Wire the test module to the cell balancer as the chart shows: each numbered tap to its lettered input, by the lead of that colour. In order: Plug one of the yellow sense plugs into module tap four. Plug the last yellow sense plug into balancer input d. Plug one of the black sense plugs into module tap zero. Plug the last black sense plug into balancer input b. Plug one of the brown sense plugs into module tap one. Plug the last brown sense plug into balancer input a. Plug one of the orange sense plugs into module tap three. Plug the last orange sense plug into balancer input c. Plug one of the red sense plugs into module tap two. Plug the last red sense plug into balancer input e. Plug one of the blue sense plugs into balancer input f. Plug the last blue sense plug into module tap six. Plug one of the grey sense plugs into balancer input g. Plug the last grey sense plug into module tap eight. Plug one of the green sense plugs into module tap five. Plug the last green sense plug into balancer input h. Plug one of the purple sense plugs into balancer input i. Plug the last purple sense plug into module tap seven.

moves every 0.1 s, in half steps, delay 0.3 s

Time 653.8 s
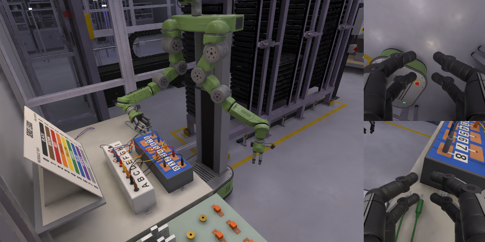C529 R432672534563546437435488425016t519484647i518516647m482516646r482484647e453622616 L604728516501600499465500406024t518520646i518480647m482480647r482520647e549626553

R498508504
hold
hold
hold
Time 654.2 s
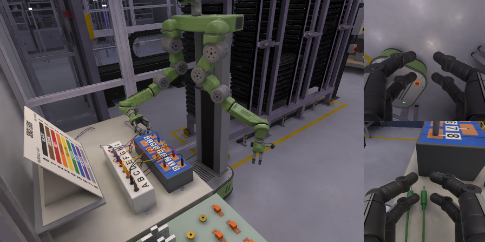C529 R430676536560542432425500434016t519484647i518516647m482516646r482484647e453623617 L605728516501600499465500406024t518520646i518480647m482480647r482520647e549626553

R501508502
R502518503
R502528503500502500500
R499532503
R499528503
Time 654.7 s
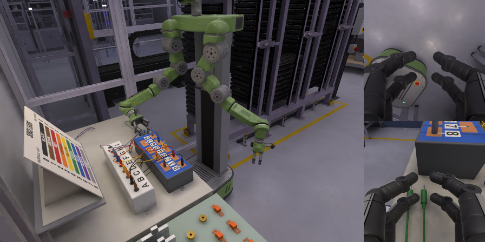C529 R430678536560542432425500434016t519484647i518516647m482516646r482484647e452624617 L605728516501600499465500406024t518520646i518480647m482480647r482520647e549626553

R499516503
R501508502
hold
hold
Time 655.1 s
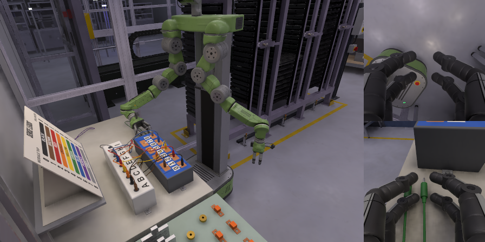C529 R430683536560542432425500434016t519484647i518516647m482516646r482484647e451625616 L604728516501600499465500406024t518520646i518480647m482480647r482520647e549626553

Rt500503500i500496500m500498500r500503500
Rt500505500i500494500m500496500r500505500
Rt500505500i500494500m500495500
Rt500505500i500494499m500495500r500506500
